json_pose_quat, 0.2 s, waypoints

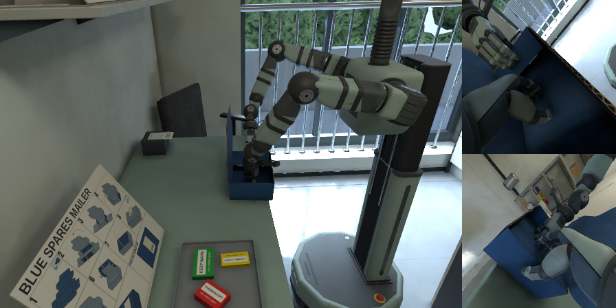R 464 -99 62, 3 23 -97, 9 97 24, 48, tips 12 9 104, 18 70 105, 4 70 105, -11 70 102. L 481 29 17, 0 6 -100, -5 100 6, 34, tips 12 -16 104, 17 -63 106, 3 -62 106, -10 -63 102. Base. Camera 599 1022 693, -3 -88 -48, -100 5 -2
{"right": {"position": [0.464, -0.099, 0.062], "rotation": [0.011, 0.049, 0.992, 0.119], "gripper": 0.048, "thumb": [0.012, 0.009, 0.104], "index": [0.018, 0.070, 0.105], "middle": [0.004, 0.070, 0.105], "ring": [-0.011, 0.070, 0.102]}, "left": {"position": [0.481, 0.029, 0.017], "rotation": [0.000, -0.024, 0.999, 0.032], "gripper": 0.034, "thumb": [0.012, -0.016, 0.104], "index": [0.017, -0.063, 0.106], "middle": [0.003, -0.062, 0.106], "ring": [-0.010, -0.063, 0.102]}, "base": [0.000, 0.000, 0.000]}

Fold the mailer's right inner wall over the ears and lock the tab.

{"right": {"position": [0.465, -0.099, 0.061], "rotation": [0.011, 0.049, 0.991, 0.121], "gripper": 0.047, "thumb": [0.012, 0.011, 0.105], "index": [0.018, 0.068, 0.105], "ring": [-0.011, 0.068, 0.102]}, "left": {"position": [0.480, 0.033, 0.007], "rotation": [0.001, -0.023, 0.999, 0.044], "gripper": 0.036, "thumb": [0.013, -0.016, 0.104], "index": [0.017, -0.066, 0.106], "middle": [0.004, -0.063, 0.105], "ring": [-0.011, -0.063, 0.102]}, "base": [0.000, 0.000, -0.001]}
